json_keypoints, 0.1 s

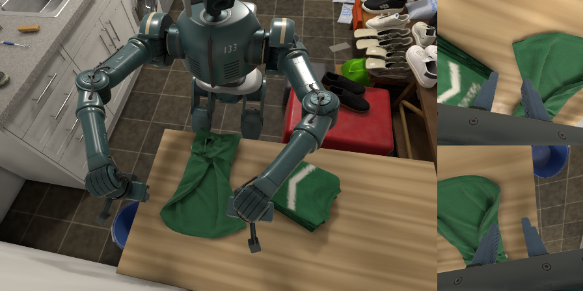R 577 -152 1002, -15 0 -99, 1 -100 0, 35. L 574 184 1004, -15 -2 -99, 2 -100 2, 36. Base. Camera 759 190 1738, -46 -16 -87, -19 98 -8
{"right": {"points": [595.0, -151.6, 1120.4, 576.2, -124.2, 1001.9, 576.9, -178.8, 1001.7]}, "left": {"points": [592.1, 186.6, 1122.8, 574.9, 156.3, 1004.6, 573.7, 212.0, 1003.6]}, "base": [0.0, 0.0, 0.000]}

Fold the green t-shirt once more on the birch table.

{"right": {"points": [593.0, -144.1, 1106.9, 588.7, -114.8, 987.1, 589.5, -172.3, 986.8]}, "left": {"points": [588.5, 177.2, 1109.2, 585.7, 147.4, 989.7, 584.7, 203.1, 988.8]}, "base": [0.2, 0.0, 0.000]}
